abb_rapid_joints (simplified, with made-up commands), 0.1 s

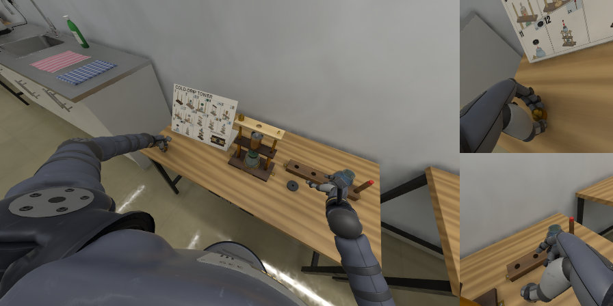R joints -8 27 -19 126 -14 -60 105, 499 -201 912, 60 48 -64, 62 -78 0, 46, tips 15 5 124, 15 88 126, 6 44 74, -10 40 66, -22 39 60. L joints 44 58 -86 47 62 -14 47, 526 609 715, 1 0 -100, -87 -49 0, 19, tips 15 -28 124, 24 -61 126, 7 -63 125, -9 -40 63, -21 -39 57. Torso joints 751. Base. Camera 119 26 1453, 56 21 -80, 35 -94 0
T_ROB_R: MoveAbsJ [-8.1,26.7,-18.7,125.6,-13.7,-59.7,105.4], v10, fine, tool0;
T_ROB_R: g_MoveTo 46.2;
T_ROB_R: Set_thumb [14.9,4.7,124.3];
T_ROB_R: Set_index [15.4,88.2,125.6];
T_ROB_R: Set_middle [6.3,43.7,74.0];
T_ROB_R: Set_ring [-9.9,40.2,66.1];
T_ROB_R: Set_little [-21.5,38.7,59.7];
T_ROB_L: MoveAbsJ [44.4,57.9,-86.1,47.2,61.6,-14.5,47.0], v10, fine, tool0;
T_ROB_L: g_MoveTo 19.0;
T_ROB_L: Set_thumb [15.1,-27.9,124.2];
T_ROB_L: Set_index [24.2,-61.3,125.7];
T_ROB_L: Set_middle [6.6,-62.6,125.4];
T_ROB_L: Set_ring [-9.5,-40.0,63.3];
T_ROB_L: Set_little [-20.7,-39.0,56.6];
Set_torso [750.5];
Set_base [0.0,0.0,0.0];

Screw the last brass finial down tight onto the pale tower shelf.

T_ROB_R: MoveAbsJ [-8.2,26.8,-18.7,125.8,-13.7,-59.7,105.4], v10, fine, tool0;
T_ROB_R: g_MoveTo 46.1;
T_ROB_R: Set_thumb [14.8,4.8,124.3];
T_ROB_R: Set_index [16.0,87.9,125.5];
T_ROB_R: Set_middle [6.3,43.6,73.4];
T_ROB_R: Set_ring [-10.0,40.3,65.8];
T_ROB_R: Set_little [-21.3,38.7,59.8];
T_ROB_L: MoveAbsJ [45.3,60.6,-85.7,52.2,57.1,-16.7,51.3], v200, fine, tool0;
T_ROB_L: g_MoveTo 4.6;
T_ROB_L: Set_thumb [16.2,-38.3,121.9];
T_ROB_L: Set_index [23.2,-57.3,124.4];
T_ROB_L: Set_middle [6.3,-57.8,123.5];
T_ROB_L: Set_ring [-9.8,-40.1,61.0];
T_ROB_L: Set_little [-20.3,-39.0,54.7];
